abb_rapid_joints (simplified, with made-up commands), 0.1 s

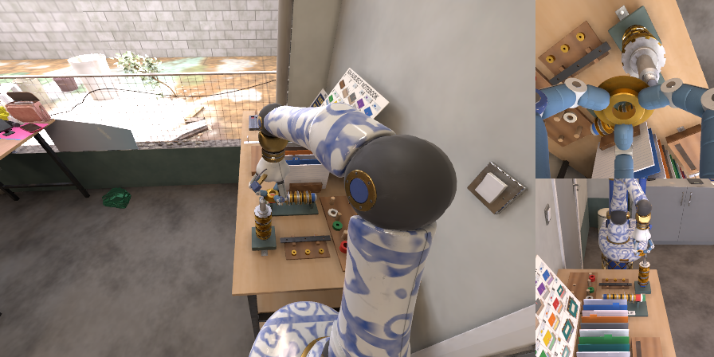R joints 2 14 20 98 -5 69 -9, 475 109 249, 0 0 -100, 88 47 0, 30, tips 0 -23 131, 20 10 132, -20 10 132. Torso joints 505. Base. Camera 23 147 735, 73 -4 -68, -5 -100 0
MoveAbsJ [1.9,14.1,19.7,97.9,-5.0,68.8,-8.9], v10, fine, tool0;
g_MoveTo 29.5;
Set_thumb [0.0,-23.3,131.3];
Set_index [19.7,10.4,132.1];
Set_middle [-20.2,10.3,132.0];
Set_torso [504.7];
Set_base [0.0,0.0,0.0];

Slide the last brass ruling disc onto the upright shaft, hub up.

MoveAbsJ [-0.7,15.1,20.7,97.3,-5.1,68.3,-5.4], v200, fine, tool0;
g_MoveTo 14.7;
Set_thumb [0.0,-16.9,128.1];
Set_index [7.4,4.2,124.8];
Set_middle [-7.3,5.2,124.7];
